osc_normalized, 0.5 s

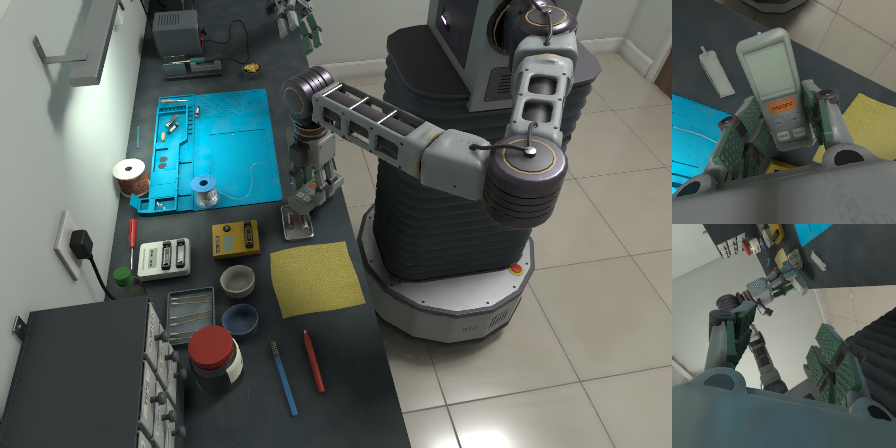R 446 -80 985, -2 94 -33, -66 -26 -70, 72. L 472 263 829, -1 0 -100, -64 76 0, 49. Camera 565 1044 1573, -12 -66 -74, -98 18 0

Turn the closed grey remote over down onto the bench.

[0.002, 0.002, -0.003, 0.000, 0.000, 0.000, -0.29, -0.026, -0.329, -0.041, 0.000, 0.000, 0.000, 0.29]
